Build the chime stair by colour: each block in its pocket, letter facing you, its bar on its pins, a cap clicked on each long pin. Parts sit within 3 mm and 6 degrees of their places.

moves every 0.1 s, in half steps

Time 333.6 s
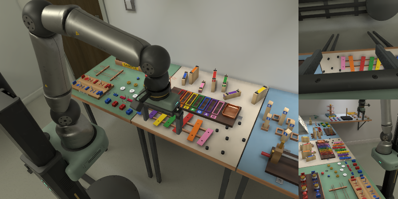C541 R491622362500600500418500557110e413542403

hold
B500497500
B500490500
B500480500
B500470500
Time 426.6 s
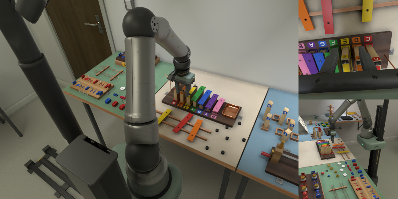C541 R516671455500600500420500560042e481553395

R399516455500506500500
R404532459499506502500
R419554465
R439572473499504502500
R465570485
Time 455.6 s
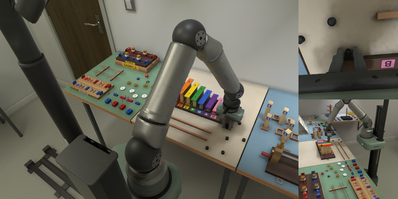C541 R567700418500600500418500558019e517568399

hold
R500500500500500500490
hold
hold
hold
R500496500500500500496
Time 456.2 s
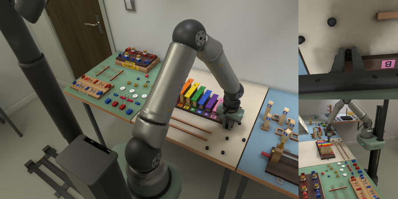C541 R567700418500600500418500558013e517568399

R499474502500500500504
R497446503
R491414516
R481396534
R468402557
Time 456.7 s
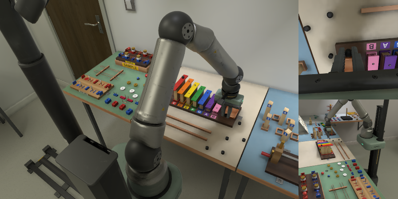C541 R564679424500600500418500558013e507559394

R459420575
R452440592
R445458600
R441476608
R440488610e470520545
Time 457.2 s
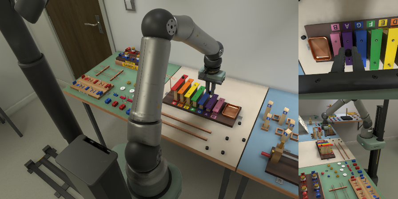C541 R549667450500600500418500558013e495557397

R440494610e471526550
R440498610
R442502610
R444504604
R456512579
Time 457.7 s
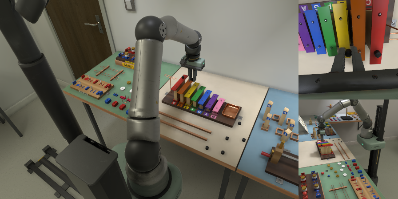C541 R533667479500600499418500557013e489566411

R473520550
R489516524
hold
hold
hold
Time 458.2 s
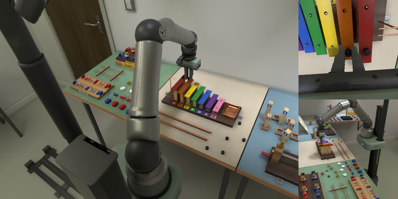C541 R531669484500600500418500558013e488570415

R500506500
R500510500
R500514500
R500514500
R500512500
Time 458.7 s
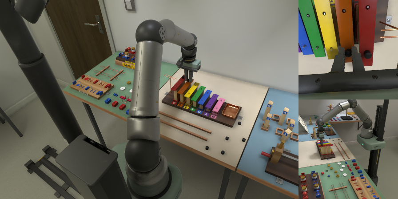C541 R531672484500600500418500558013e488571416

R500510500
hold
hold
R500500500
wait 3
R500500500500500500510
R500500500500500500506
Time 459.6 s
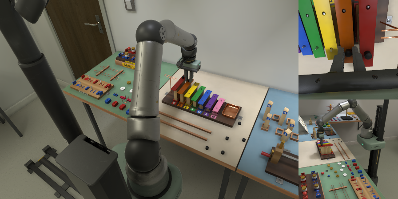C541 R531673484500600500418500558023e488571417

hold
hold
R502496501
R501482502
R501476502
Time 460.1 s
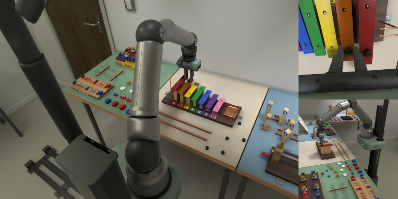C541 R531670484500600500418500558019e488571416

R501484502
hold
hold
R500498500500500500481
hold
R500500500
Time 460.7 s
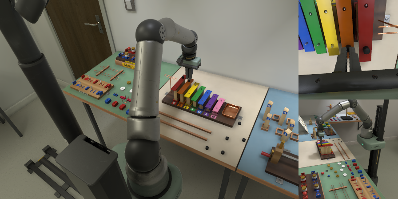C541 R531669485500600500418500558000e488570416

hold
hold
R500506500
R500512500
R500518500
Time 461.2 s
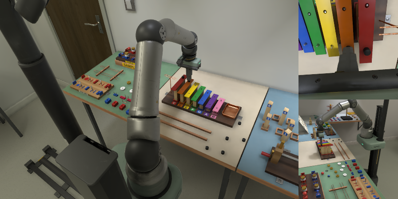C541 R531670485500600500418500558000e488570416

R498522499
R499534498
R499544498
R499546498
hold
hold
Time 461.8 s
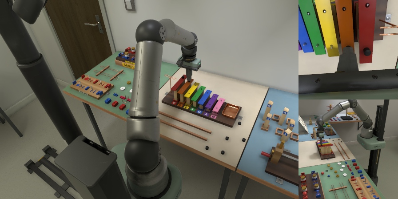C541 R531670485501600501418500557000e489571416

R499518498
R501492490
R516474455
R532464414500500500526
R543478392
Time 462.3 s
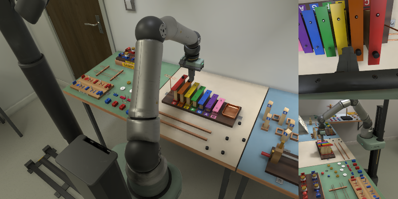C541 R535666475500600500418500558013e489564409

R544494386
R545500384
R546500382
R546500382
R546500382
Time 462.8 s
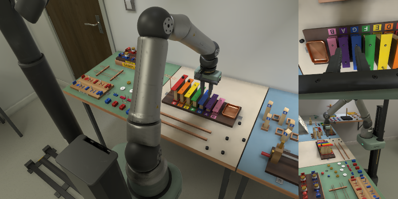C541 R547665443500600500418500557026e493554392

R546506382
R544514386e515486465
R543530390
R539548397
R534574414
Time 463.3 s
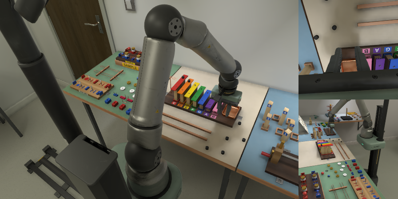C541 R559672412500600500418500557026e500551383

R525592437
R515588465
R504568487
R501536498
R500510500
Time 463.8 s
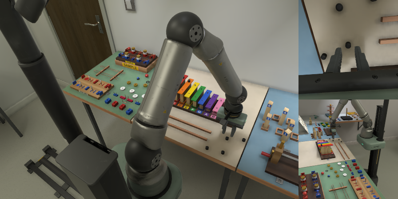C541 R562691402500600500418500557026e513558388

hold
hold
R500516500
R500534500
R502540501
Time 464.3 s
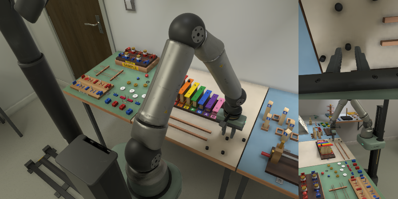C541 R562695402500600500418500557026e515560389

R500536500500500500493
R500522500
hold
hold
R498500499500500500490
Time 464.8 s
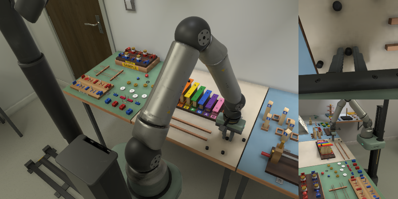C541 R563700402500600500418500558019e518563391

hold
hold
hold
R499496502500500500496
R499472502500500500504
R498442506
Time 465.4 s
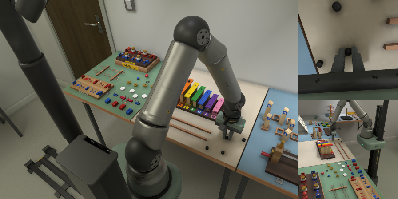C541 R562697403500600500418500557013e517561390

R493414523
R487398544
R477406570
R470428593
R467452611
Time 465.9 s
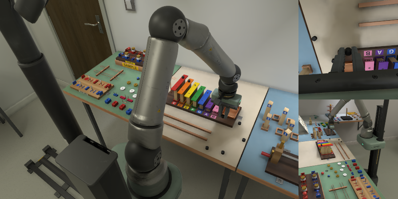C541 R558674418500600500418500558013e500552387

R463470616e469512541
R462484622
R461494624
R462500622
R462502622
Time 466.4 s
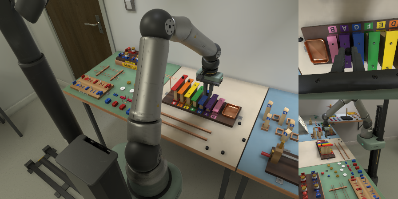C541 R547669451500600499418500558013e494558400

R462502622
R463502616
R471512590
R483520558
R492516527
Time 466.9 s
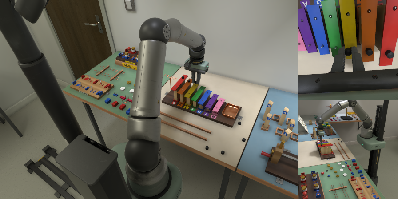C541 R539672478500600499418500558013e492569414

hold
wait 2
R500500500
hold
R500502500
R500508500
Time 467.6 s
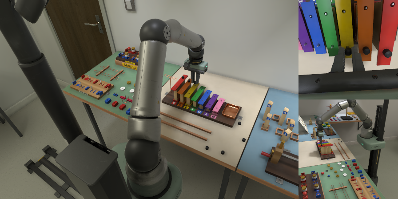C541 R538672479500600500418500558013e492570415

R500512500
R502512501
R502512501
R500512500
R498508499
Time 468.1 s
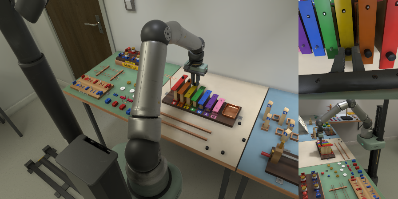C541 R539676479500600500418500558013e492571416

hold
R500504500
hold
hold
R500500500
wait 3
R500500500500500500510
R500500500500500500506
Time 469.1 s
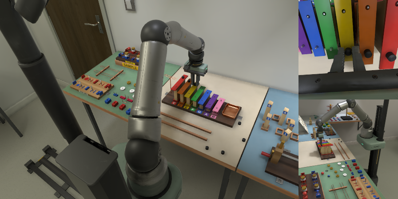C541 R539676479500600500418500558023e492571416

hold
hold
R500496500
R500482500
R500474500
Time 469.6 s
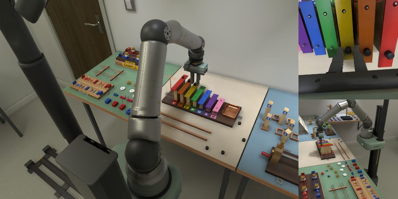C541 R539673479500600500418500558019e492571415

R500482500
hold
hold
R498500499500500500481
hold
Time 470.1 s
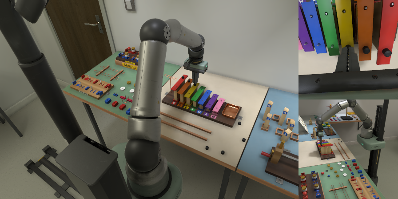C541 R538672479500600500418500558000e492570414

hold
hold
R501504498
R501510498
R500516500
R500520500
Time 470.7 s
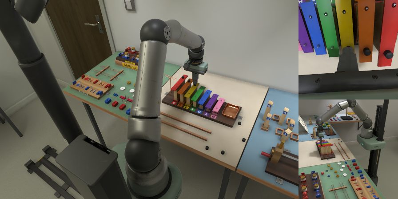C541 R538673478500600500418500558000e492570415

R500528500
R500538500
R498546499
hold
hold
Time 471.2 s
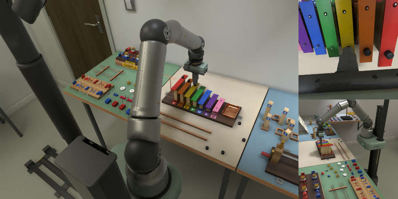C541 R539673478501600501418500558000e492570415

R498516499
R502490492
R521474456
R544466417500500500526
R556478396
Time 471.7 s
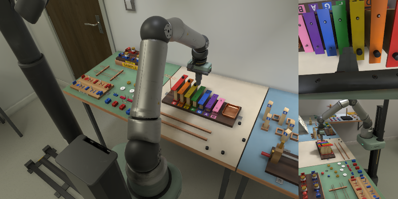C541 R543669469500600500418500558010e494565409

R557492392
R558498388
R558500388
R558500388
R558500388e520484460
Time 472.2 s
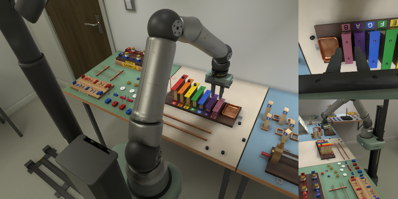C541 R559668438500600500418500557026e500557394

R558502388e523488465
R558508390
R557520392
R554538397
R547564412
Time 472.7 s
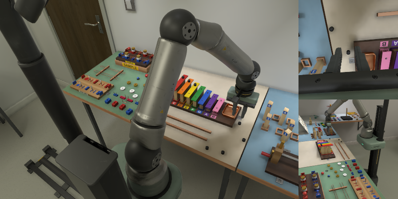C541 R575673408500600500418500557026e510556386

R536584434
R520584462
R507566483
R501536496
R500512500
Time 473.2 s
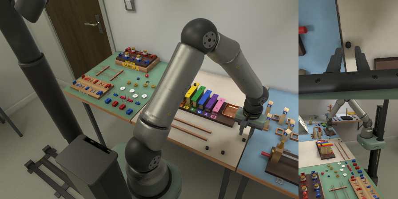C541 R580691398500600500418500557026e522564387

R500500500
hold
hold
hold
R500518500
R500534500
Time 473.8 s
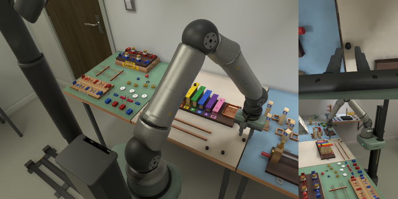C541 R580694398500600500418500557026e523564388

R500540500
R500536500500500500493
R500522500
R500508500
hold
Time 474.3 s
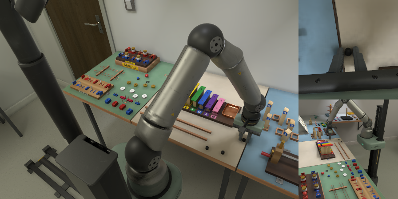C541 R580700398500600500418500557019e527568389

R500500500500500500490
hold
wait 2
R500494500501500498496
R499470502501500498504
R498442506
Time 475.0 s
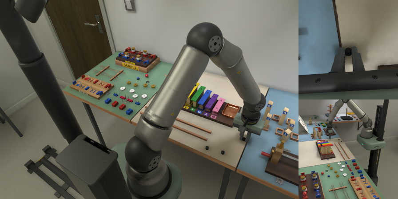C541 R580697399501600500418501557013e526566389

R489416524
R477402549499500502500e431458500
R465414577e430468510
R457438596e442482518
R451462609e454494528
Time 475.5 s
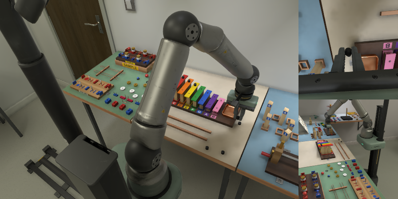C541 R573675414500600500418500558013e509557389

R447478616e462504537
R446492618
R446500618
R446502618
R446500618
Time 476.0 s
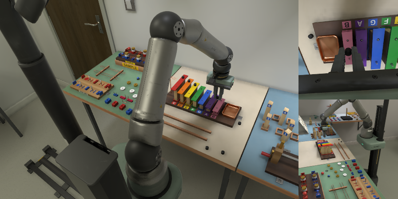C541 R558672446500600499418500558013e500561401

R447500616
R449502610
R460512586
R475522557
R488516528
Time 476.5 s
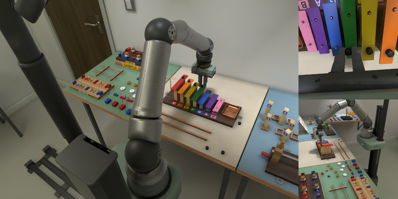C541 R546675472500600499418500558013e496570413

hold
hold
R502500499
hold
R501506498
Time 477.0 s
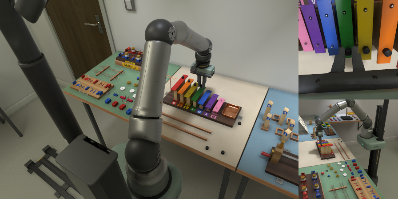C541 R546675473500600500418500558013e496570414

R501510498
R500514500
R500514500
R500512500
R500510500
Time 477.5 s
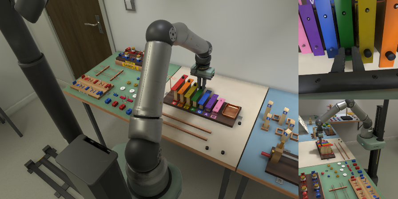C541 R546678473500600500418500558013e497571415

hold
hold
R500504500500500500510
R500504500500500500506
hold
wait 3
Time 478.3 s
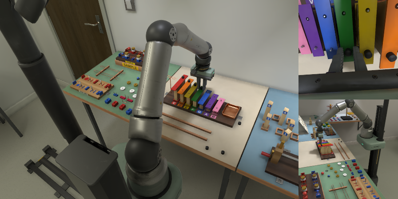C541 R546679473500600500418500557019e497572415

hold
hold
R500490500
R500474500
R500472500
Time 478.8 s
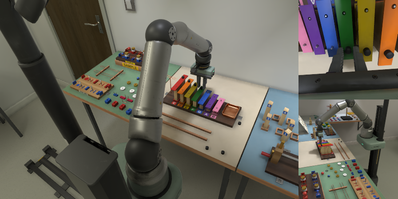C541 R546676473500600500418500558019e496571414

R500486500
R500496500
hold
R500500500500500500481
hold
hold
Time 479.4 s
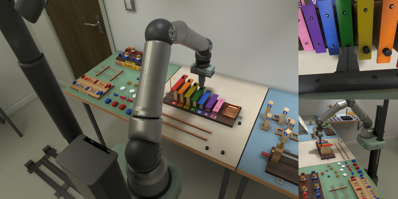C541 R546675473500600500418500557000e496570413

hold
R500504500
R500510500
R500516500
R500522500
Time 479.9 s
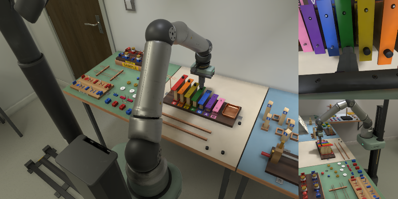C541 R546676473500600500418500558000e496570414

R501530498e498514512
R499540498
R499546498
R499546498
hold
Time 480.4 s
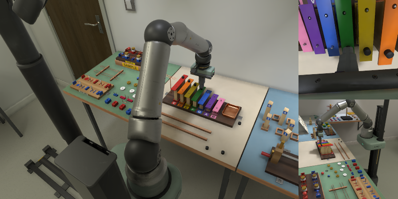C541 R546677473501600501418500557000e496571414

hold
R499516498
R497492489
R493482446
R489478398500500500526
